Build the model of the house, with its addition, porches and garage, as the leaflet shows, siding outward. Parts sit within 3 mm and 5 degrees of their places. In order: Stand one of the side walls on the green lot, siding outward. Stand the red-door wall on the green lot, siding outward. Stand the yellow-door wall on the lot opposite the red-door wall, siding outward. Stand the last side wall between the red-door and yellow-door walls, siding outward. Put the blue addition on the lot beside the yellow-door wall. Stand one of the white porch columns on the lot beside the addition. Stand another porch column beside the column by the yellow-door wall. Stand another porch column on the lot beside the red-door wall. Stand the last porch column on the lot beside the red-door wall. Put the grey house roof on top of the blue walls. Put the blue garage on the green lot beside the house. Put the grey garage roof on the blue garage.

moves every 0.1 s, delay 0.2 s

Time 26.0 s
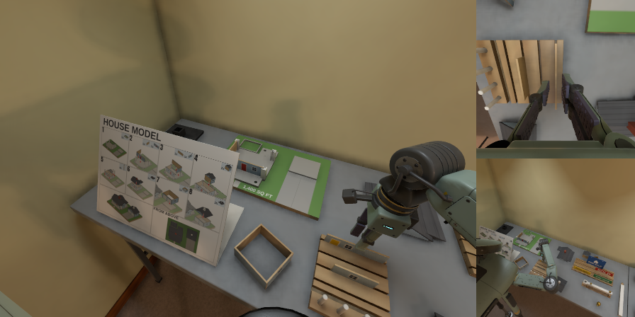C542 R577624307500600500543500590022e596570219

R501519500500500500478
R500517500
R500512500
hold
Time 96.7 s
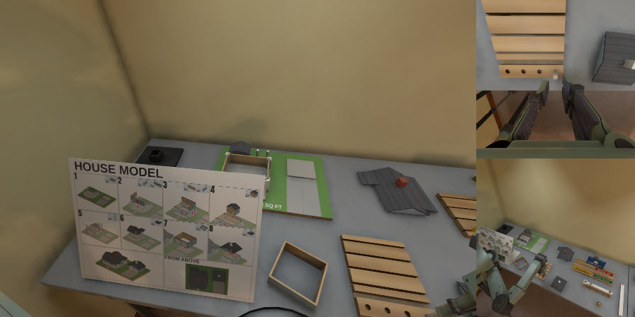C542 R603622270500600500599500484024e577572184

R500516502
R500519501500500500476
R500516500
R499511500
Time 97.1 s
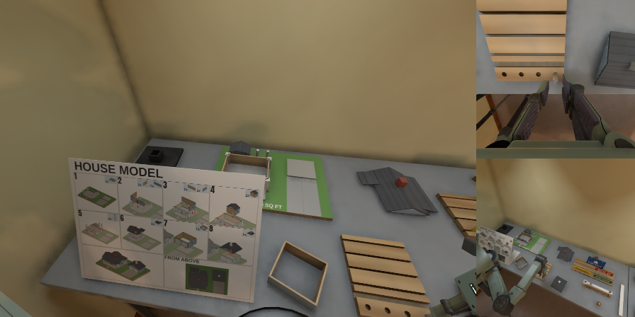C542 R603626270500600500599500484023e578573184

R500505499
R500503499
hold
hold
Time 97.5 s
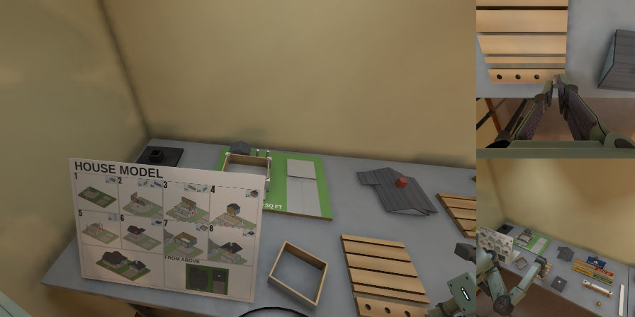C542 R603630270500600500599500484009e578576184

R500497500
R499490501
R494481506
R487477512
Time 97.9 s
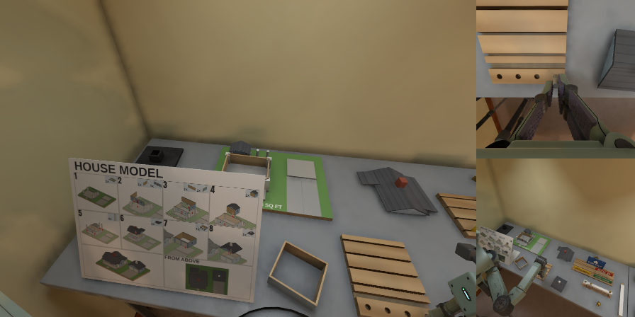C542 R602628270500600500599500484008e578574184

R475479524
R464484535
R456489542
R454493544
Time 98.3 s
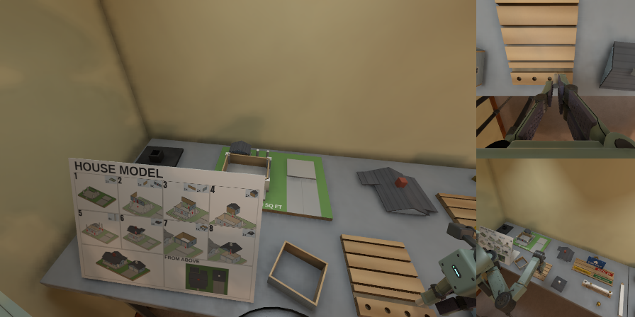C542 R595620277500600500599500484008e580570187

R454496545
R453497545
R453497545
R454498544501501500500
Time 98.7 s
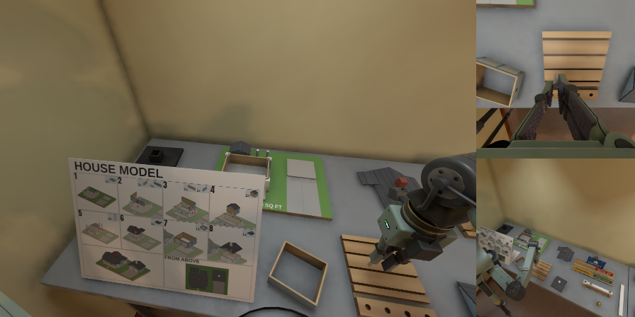C542 R574617298500600499599499484008e590561210

R454498544
R453498544
R454497544e505504569
R455497545e502510570
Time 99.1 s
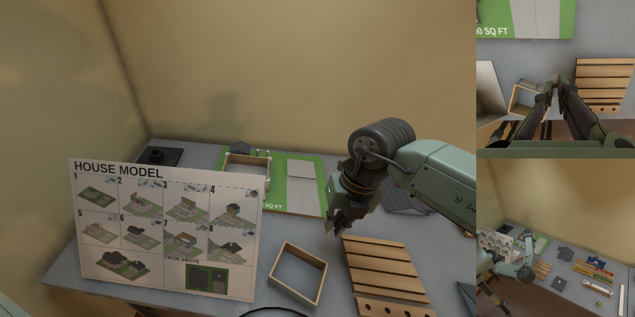C542 R557617314501600500599499483008e594555229

R456499543500501501500e493503567
R457500541
R459501539
R463504536
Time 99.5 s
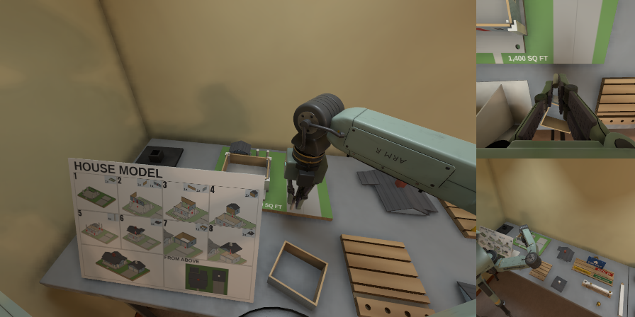C542 R538616332500600499598499482008e594555258

R469509530
R476513523
R487513513
R495511506
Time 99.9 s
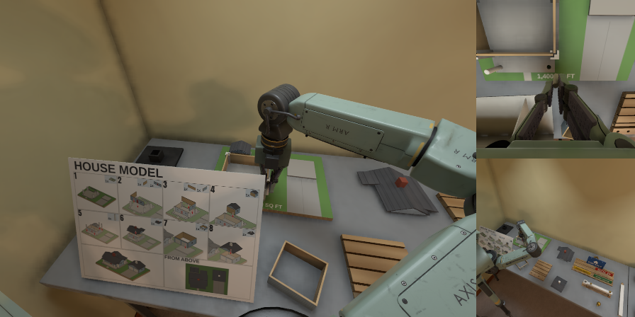C542 R522619347500600499598499482008e585554283

R500506501
hold
hold
hold
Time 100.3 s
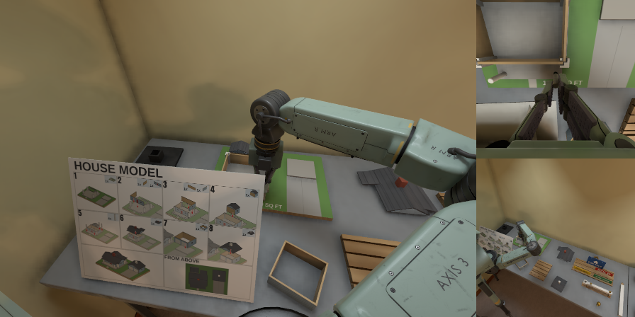C542 R521622349500600500598500482008e584555285

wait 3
R500503501
R500505501501501501500
R500507501
R500508500
R500508500
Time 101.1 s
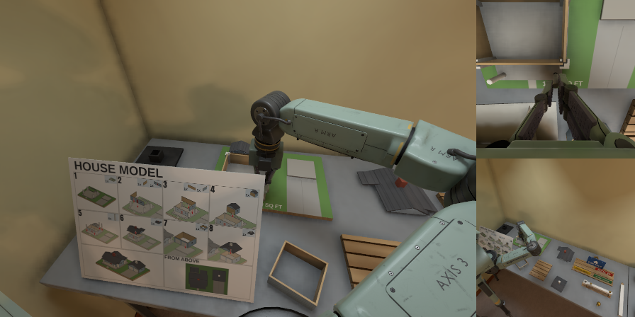C542 R521623349499600501598501481008e584556284

R500507500
R500504500
hold
hold
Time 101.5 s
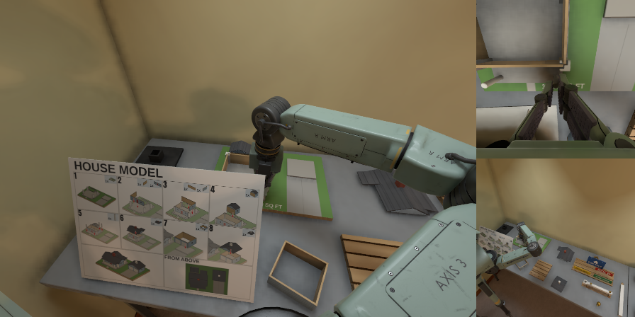C542 R521626349499600500598501481008e585557285

hold
hold
R500501500500500500510
hold
hold
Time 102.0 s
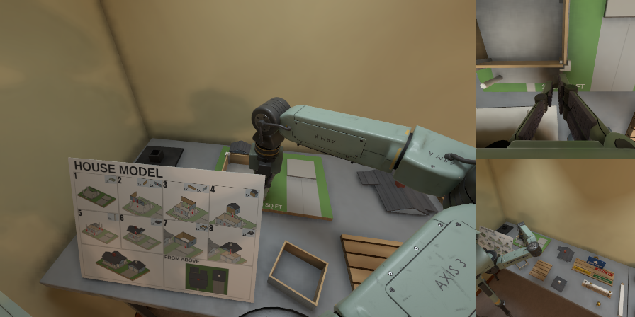C542 R521626349499600501598501481009e585557285

hold
hold
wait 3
R500493500
R500485500500499500500
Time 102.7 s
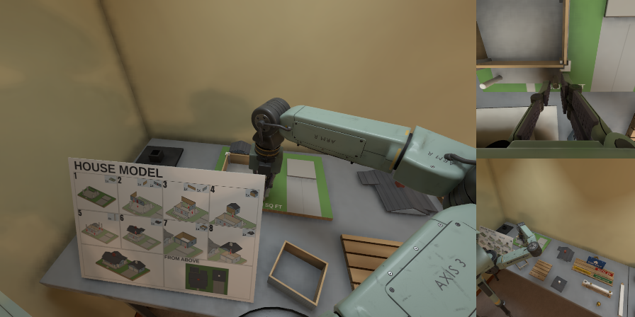C542 R521626349499600501598501481019e585557285

R502477502500498500500
R507472505499494500523
R521473514500483499500
R534478524500472499500
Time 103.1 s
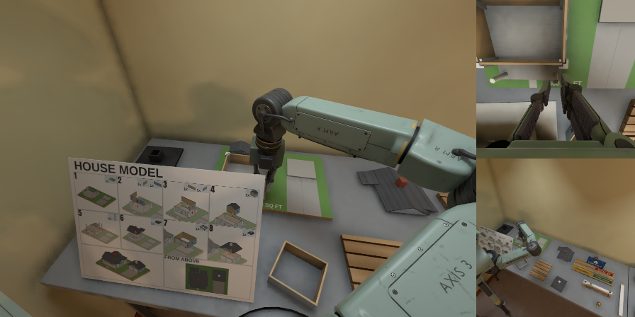C542 R522619350499600501599501484019e584555284

R544486531500465500500
R545493531500464500500
R539496527500468499500
R531497522500474499500
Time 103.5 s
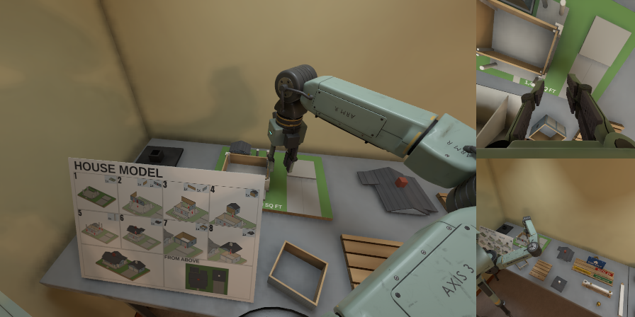C542 R536611360499600500597501524042e585556284

R521498515500482499500
R514499510500488499500
hold
R502500501
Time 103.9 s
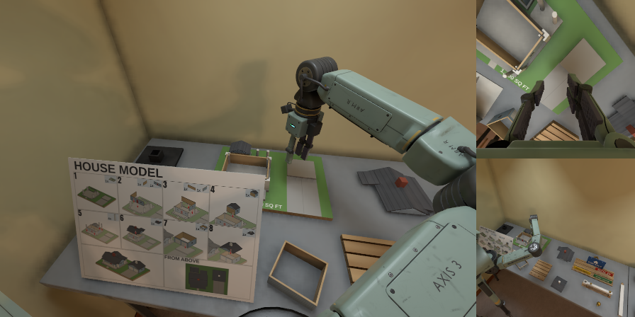C542 R548610368500600499584501555042e585561286

hold
R500500500
hold
hold
B500499500
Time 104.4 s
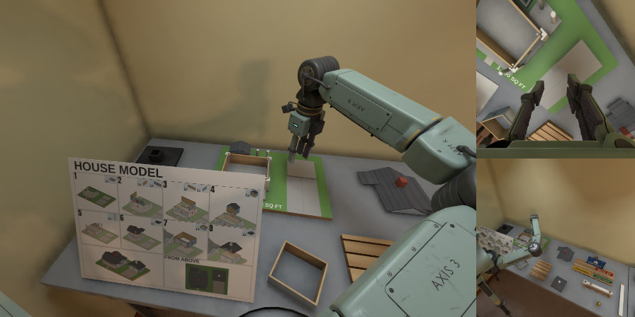C542 R549610369500600500582500557042e585561287

B501494500
B502487500
B503480500
B504475500
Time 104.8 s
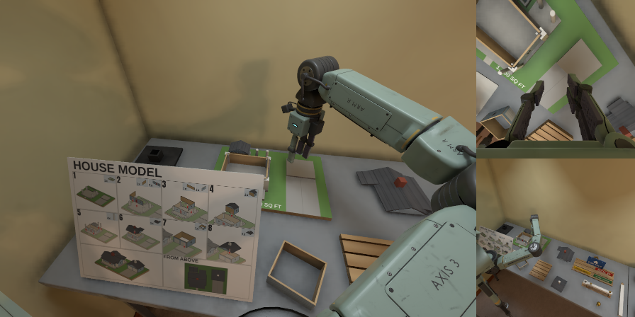C542 R549610369500600500582500557042e584561287

B505469500
B506464500
B506461499
B506459499
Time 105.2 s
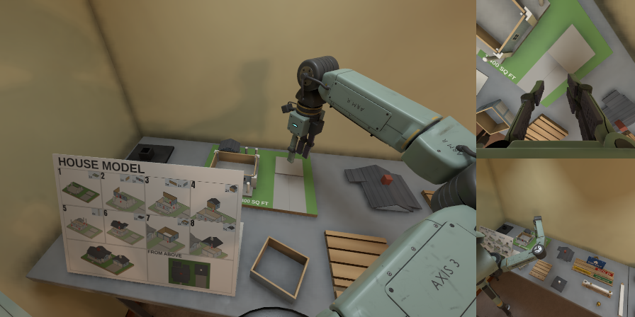C542 R549610369500600500582500557042e583561287

B506459500
B506458500
B506459500
B506463500
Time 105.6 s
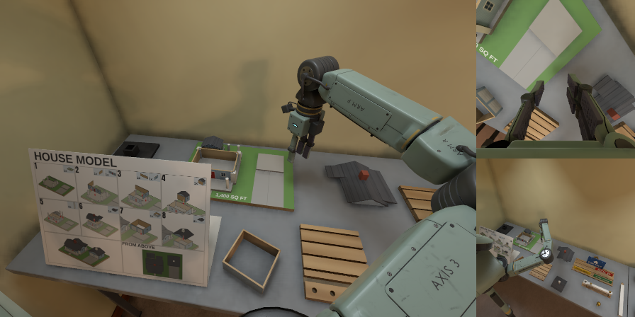C542 R549610369500600500582500557042e583561288

B506466500
B505471500
B504476500
B503481500
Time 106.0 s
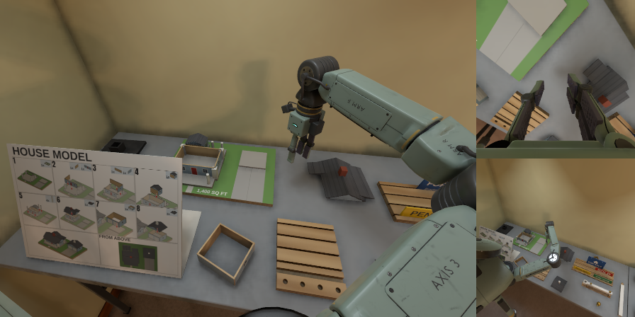C542 R549610369500600500582500557042e584561287

B501488500
hold
hold
hold
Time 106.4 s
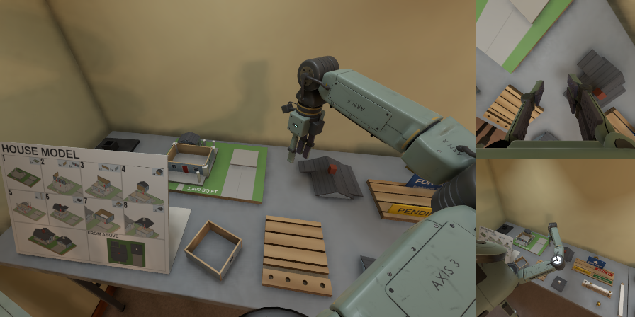C542 R549610369500600500582500557042e584561287

hold
hold
hold
R508501501500495500500
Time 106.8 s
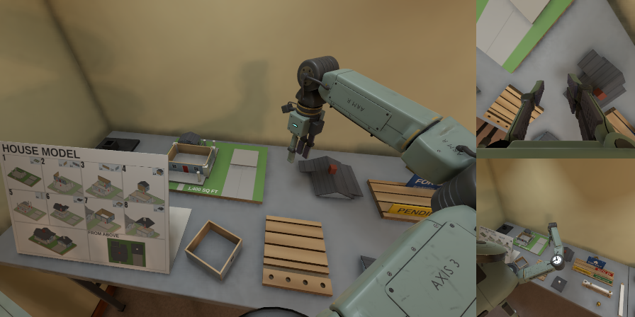C542 R549610369500600500582500557042e585561287

R518502503500488500500
R535503505500478500500
R549505507500468500500
R559507509500462500500
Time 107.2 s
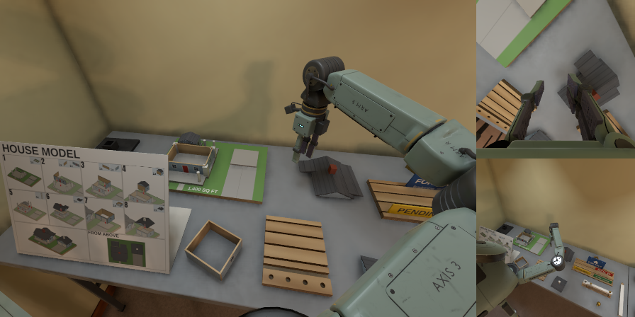C542 R554610369500600500575500567042e585562286

R561509509500460500500
R550515507500467500500
R537520505501475500500
R520519504501486499500
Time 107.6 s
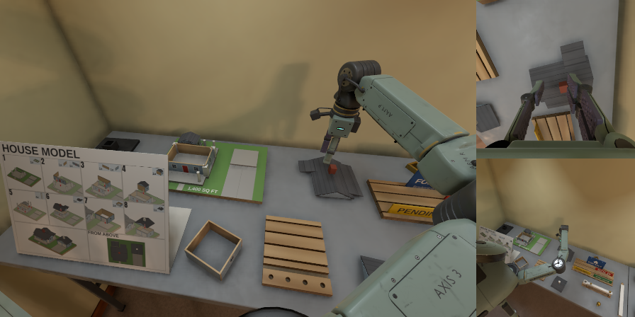C542 R580614373499600499526501597042e588568285

R508514502500494499500
R501508501
hold
hold
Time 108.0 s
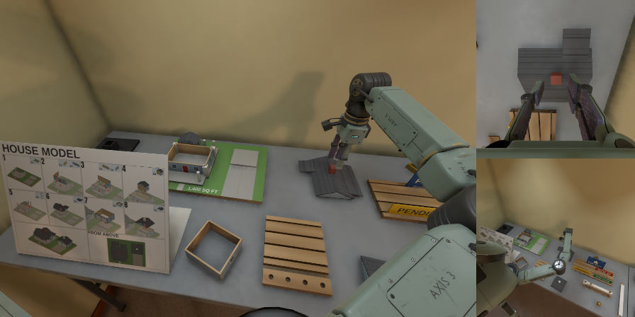C542 R586620374500600499513501599042e588571285

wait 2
R499504500501501500500
R498510500
R499517500
R500519500500500500460
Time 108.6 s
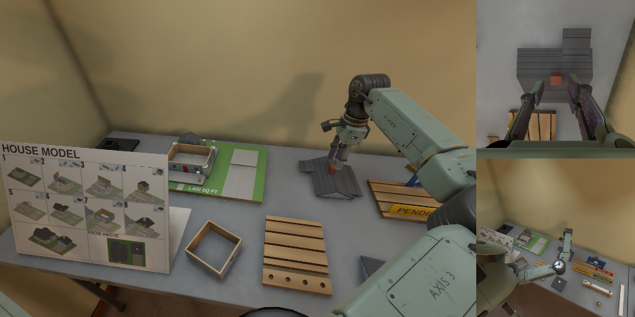C542 R585621374500600500513500599042e589572285

R500516500500500500460
R499511500500500500460
R500505500500500500462
R500502500
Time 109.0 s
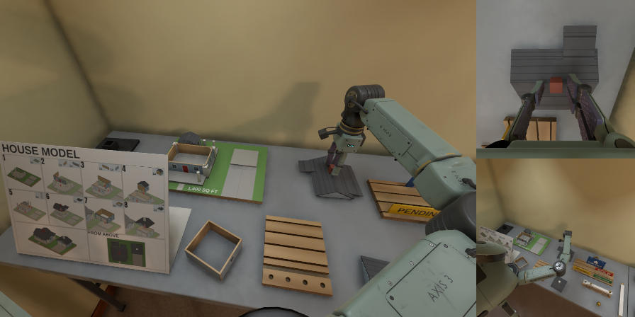C542 R585629374500600500513500599035e589576284

hold
hold
hold
hold
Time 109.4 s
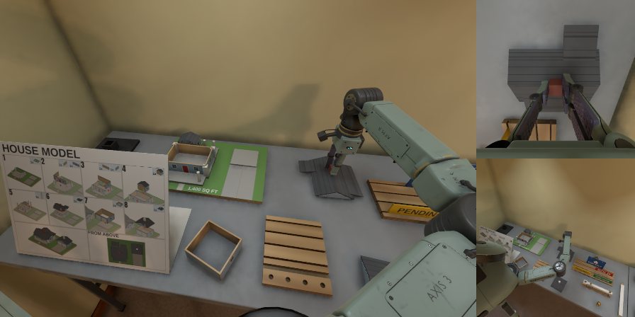C542 R585629374500600500513500599022e590576284

R498494500
R495487501500502500500
R482478503500507500500
R467474504500512500500
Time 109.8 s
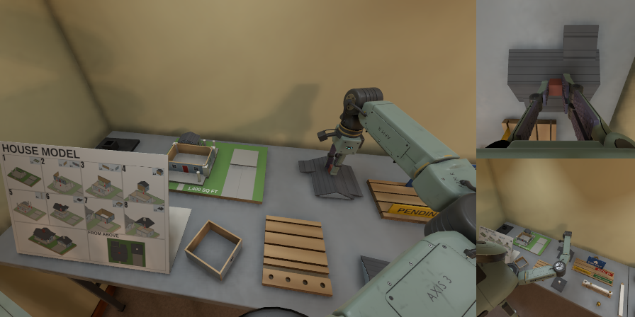C542 R585629374500600500513500599021e589575284

R451475505500517500500
R444479506500521500500
R438483507500523500500
R438485507500522500500
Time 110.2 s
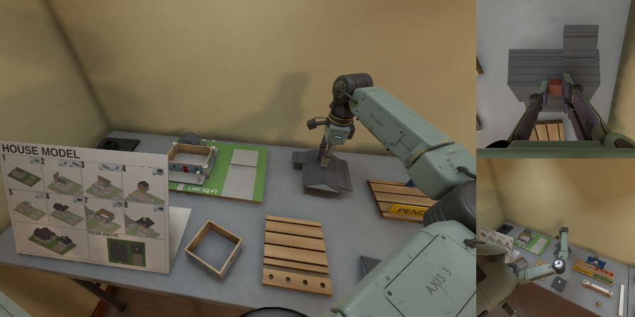C542 R573620376500600500529500596021e587570287

R437486507500523500500
R438486507500523501500
R437487507500523501500
R437487507500523501500
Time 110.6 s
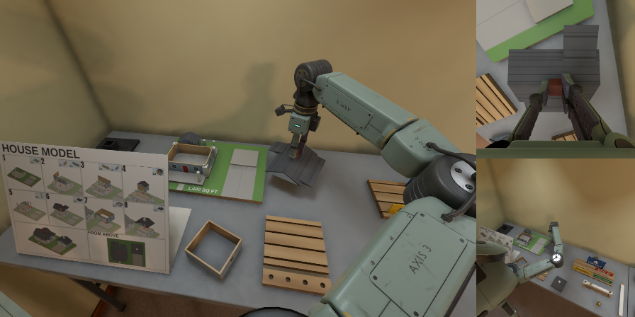C542 R544613379501600500562499579021e578563298

R438487507500523500500
R439487507500523500500
R438487507500523500500
R437487506500523500500
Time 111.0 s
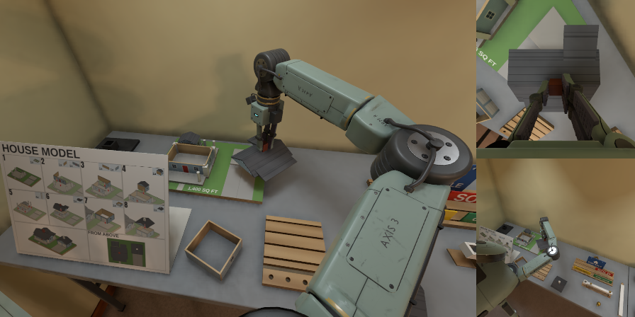C542 R521608382500600500582500558021e569559306

R438486506501523500500
R439487507501523500500
R441489507500522501500
R441492506500522501500
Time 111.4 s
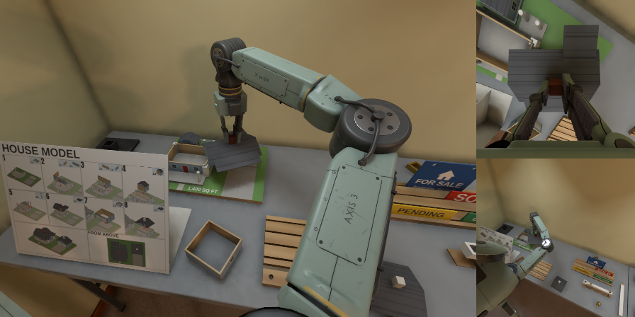C542 R491602385501600500597499524021e547553318

R447498506501520500500
R453506505501518500500
R465516504500513500500
R479522503500508500500
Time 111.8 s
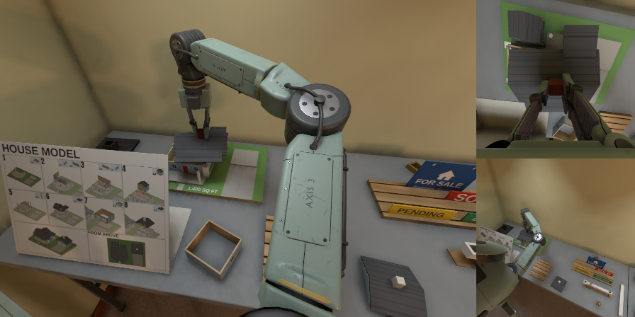C542 R470600387500600500600500496021e533552324

R490520502
R497513500
R500506499
hold
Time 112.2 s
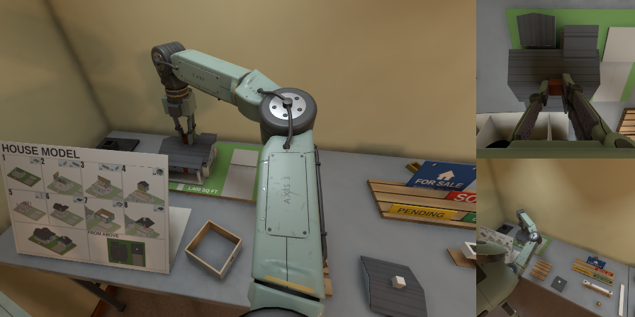C542 R459608389501600500598499482021e524556327

hold
hold
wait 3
R500501501500501501500
R500503501
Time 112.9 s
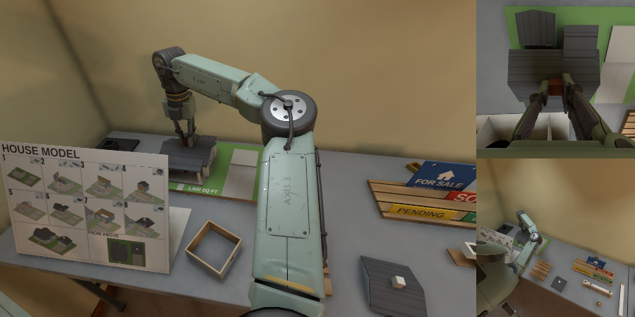C542 R459610388500600500598500483021e525557327

R500505501
R500505500501500500500
R500505499
R500504499
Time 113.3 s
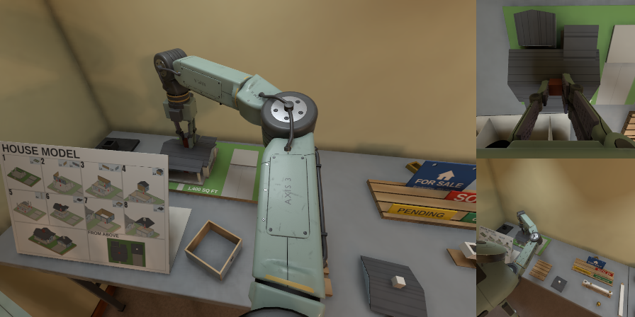C542 R459611389500600500598500482021e525557327

R500502500
hold
hold
hold
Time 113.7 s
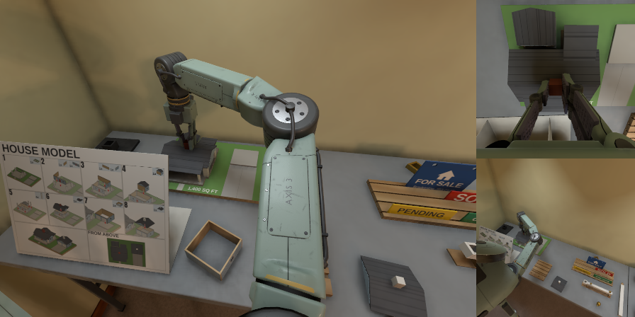C542 R459613389500600501598500482021e526558327

hold
R500500500500500500512
hold
hold
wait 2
